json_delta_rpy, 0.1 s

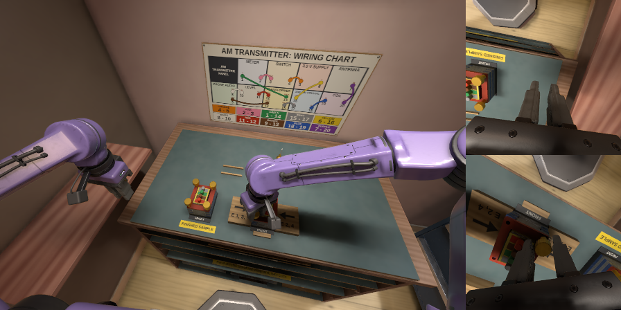R 385 -42 109, 0 0 -100, -53 85 0, 30. L 370 340 201, 0 0 -100, 10 100 0, 17. Base. Head 5 48. Camera 129 7 662, 67 6 -74, 9 -100 0

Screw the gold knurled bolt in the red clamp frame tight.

{"right": {"rotation": {"roll": 0.0, "pitch": 0.0, "yaw": 12.6}}}
